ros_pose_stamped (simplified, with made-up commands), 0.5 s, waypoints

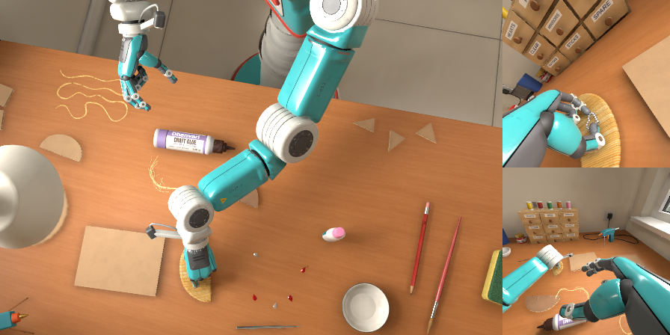R 362 93 966, -19 74 -65, 98 19 -8, 49, tips 10 2 83, 16 59 83, 4 61 83, -7 26 44, -14 25 40. L 482 336 758, 18 4 -98, -34 -93 -10, 8, tips 12 -17 72, 12 -40 73, 4 -29 44, -7 -27 40, -15 -27 36. Camera 398 400 1701, -12 -17 -98, -82 57 0
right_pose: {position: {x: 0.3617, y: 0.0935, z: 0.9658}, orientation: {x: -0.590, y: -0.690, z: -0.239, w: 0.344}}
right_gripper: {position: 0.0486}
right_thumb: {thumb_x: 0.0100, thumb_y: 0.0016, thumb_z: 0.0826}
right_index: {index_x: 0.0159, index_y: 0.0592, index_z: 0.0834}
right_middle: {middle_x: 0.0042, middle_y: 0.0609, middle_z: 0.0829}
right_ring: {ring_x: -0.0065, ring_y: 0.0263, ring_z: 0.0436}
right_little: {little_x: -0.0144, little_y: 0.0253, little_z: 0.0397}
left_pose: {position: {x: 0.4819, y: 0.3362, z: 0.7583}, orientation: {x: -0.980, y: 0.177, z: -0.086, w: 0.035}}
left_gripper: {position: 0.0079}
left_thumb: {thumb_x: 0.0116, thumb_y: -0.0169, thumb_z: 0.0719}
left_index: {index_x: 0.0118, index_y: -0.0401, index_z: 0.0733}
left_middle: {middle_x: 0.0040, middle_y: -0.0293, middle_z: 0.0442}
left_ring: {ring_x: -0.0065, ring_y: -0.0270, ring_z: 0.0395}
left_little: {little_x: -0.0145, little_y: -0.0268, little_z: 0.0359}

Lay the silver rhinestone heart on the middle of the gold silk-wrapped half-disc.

right_pose: {position: {x: 0.3562, y: 0.1108, z: 0.9427}, orientation: {x: -0.552, y: -0.671, z: -0.283, w: 0.406}}
right_gripper: {position: 0.0320}
right_thumb: {thumb_x: 0.0099, thumb_y: 0.0052, thumb_z: 0.0823}
right_index: {index_x: 0.0159, index_y: 0.0564, index_z: 0.0831}
right_middle: {middle_x: 0.0043, middle_y: 0.0578, middle_z: 0.0827}
right_ring: {ring_x: -0.0066, ring_y: 0.0263, ring_z: 0.0435}
right_little: {little_x: -0.0141, little_y: 0.0256, little_z: 0.0404}
left_pose: {position: {x: 0.4768, y: 0.3385, z: 0.7831}, orientation: {x: -0.974, y: 0.210, z: -0.082, w: 0.033}}
left_gripper: {position: 0.0191}
left_thumb: {thumb_x: 0.0108, thumb_y: -0.0116, thumb_z: 0.0720}
left_index: {index_x: 0.0104, index_y: -0.0495, index_z: 0.0723}
left_middle: {middle_x: 0.0040, middle_y: -0.0293, middle_z: 0.0472}
left_ring: {ring_x: -0.0065, ring_y: -0.0270, ring_z: 0.0427}
left_little: {little_x: -0.0145, little_y: -0.0258, little_z: 0.0379}
